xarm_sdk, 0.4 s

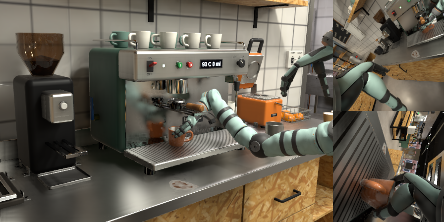R 625 -499 1020, 79 -1 -62, 0 100 0, 65, tips 13 2 105, 19 80 105, 4 80 105. L 276 -54 1255, 0 0 -100, -100 0 0, 81, tips 13 10 103, 18 -89 104, 3 -89 105. Camera 509 802 1371, 12 -97 -20, -99 -12 2
right.set_servo_cartesian([624.6, -498.9, 1020.4, -179.6, 52.0, -179.9])
right.set_gripper_position(689)
right.move_thumb(12.8, 1.8, 104.5)
right.move_index(18.6, 80.0, 105.4)
right.move_middle(3.7, 79.6, 105.4)
left.set_servo_cartesian([276.0, -54.1, 1255.1, 179.9, -0.2, -89.9])
left.set_gripper_position(850)
left.move_thumb(12.7, 10.3, 103.3)
left.move_index(17.8, -89.0, 104.3)
left.move_middle(3.4, -89.5, 105.3)

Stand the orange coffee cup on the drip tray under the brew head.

right.set_servo_cartesian([624.4, -498.8, 1020.9, -179.6, 52.0, -179.9])
right.set_gripper_position(835)
right.move_thumb(13.0, -8.0, 104.5)
right.move_index(17.7, 86.8, 105.4)
right.move_middle(3.7, 89.2, 105.4)
left.set_servo_cartesian([275.6, -54.0, 1255.2, 179.9, -0.2, -89.9])
